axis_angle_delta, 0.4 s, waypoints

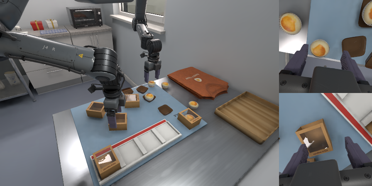R 328 -240 93, 0 0 -100, 62 -78 0, 84. L 214 141 81, 0 0 -100, -21 -98 0, 74. Base. Camera 688 -473 532, -55 58 -59, 72 69 1

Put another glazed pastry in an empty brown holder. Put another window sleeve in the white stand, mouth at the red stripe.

right position: -1.6 2.0 0.0; rotation: -0.04 0.03 1.00 8.7
left position: -1.0 1.6 0.0; rotation: -0.01 -0.03 -1.00 1.7
base: 0.0 0.0 0.0
